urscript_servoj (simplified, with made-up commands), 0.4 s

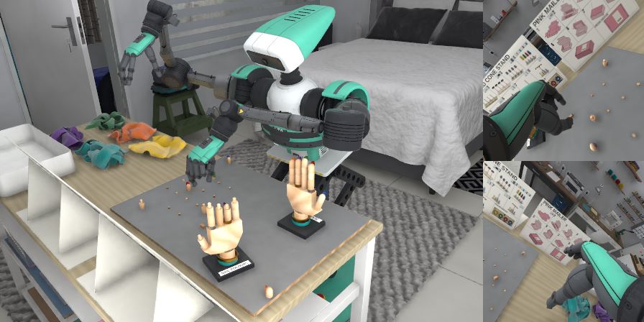R joints 119 63 -50 103 -95 113 -144, 461 -302 1193, 0 -1 -100, 100 0 0, 96, tips 15 -12 123, 21 106 124, 4 106 125, -13 107 122, -28 104 102. L joints 118 35 -94 119 64 -78 77, 500 5 941, 4 0 -100, -98 20 -4, 17, tips 15 -24 125, 15 -70 125, 7 -43 74, -10 -40 66, -21 -39 59. Torso joints 159. Base. Camera 1127 875 1512, -60 -67 -44, -72 69 -6
right: servoj([2.0846, 1.0973, -0.8722, 1.8038, -1.6631, 1.9647, -2.5167])
right: rq_move(0)
right: set_thumb([0.015, -0.012, 0.123])
right: set_index([0.021, 0.106, 0.124])
right: set_middle([0.004, 0.106, 0.125])
right: set_ring([-0.013, 0.107, 0.122])
right: set_little([-0.028, 0.104, 0.102])
left: servoj([2.0631, 0.6106, -1.6342, 2.0770, 1.1221, -1.3557, 1.3412])
left: rq_move(209)
left: set_thumb([0.015, -0.024, 0.125])
left: set_index([0.015, -0.070, 0.125])
left: set_middle([0.007, -0.043, 0.074])
left: set_ring([-0.010, -0.040, 0.066])
left: set_little([-0.021, -0.039, 0.059])
set_torso([0.159])
set_base([0.000, 0.000, 0.0000])

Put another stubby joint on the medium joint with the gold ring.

right: servoj([2.0769, 1.1024, -0.8737, 1.8093, -1.6626, 1.9587, -2.5159])
left: servoj([1.9495, 0.6157, -1.7120, 2.1162, 0.9716, -1.1686, 1.2526])
left: set_thumb([0.015, -0.024, 0.124])
left: set_little([-0.021, -0.039, 0.060])
set_torso([0.161])
